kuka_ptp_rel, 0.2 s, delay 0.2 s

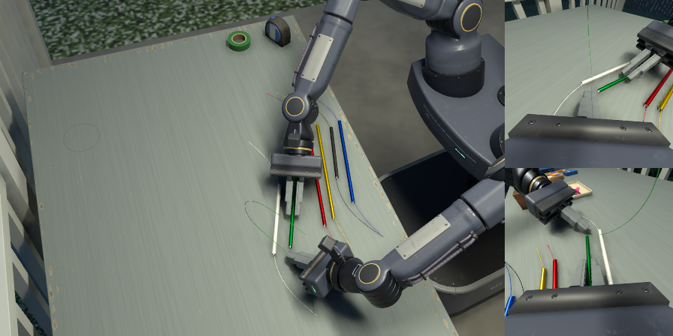R joints -6 58 8 79 61 20 72, 655 63 16, 45 71 -54, 84 -54 -1, 8. L joints 14 62 3 51 42 60 77, 710 166 15, 35 -78 -53, -91 -41 0, 0. Torso joints 394. Camera 1057 714 1196, -25 -54 -80, -90 44 -2

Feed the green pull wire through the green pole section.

R: GRIP(12.1)
L: GRIP(4.0)
